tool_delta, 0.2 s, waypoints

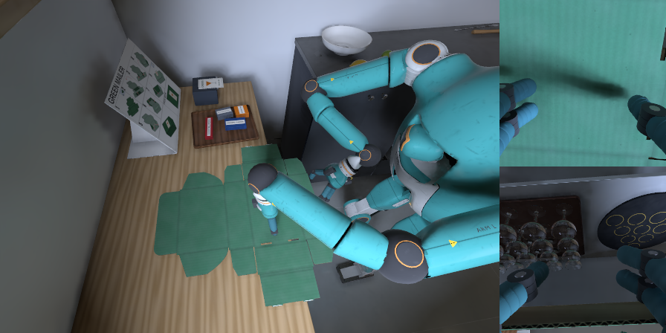R 217 744 448, -64 77 -9, 13 -1 -99, 59, tips 0 -38 145, 12 37 146, -12 37 146. L 64 679 316, 15 99 5, 14 3 -99, 79, tips 0 49 146, 12 -48 147, -12 -48 147. Base. Camera 1508, 0 80 60, 100 0 0

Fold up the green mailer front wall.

R500500500500500500501t500500500i500500500m500500500 L500500502500500500501t500500500i500500500m500500500
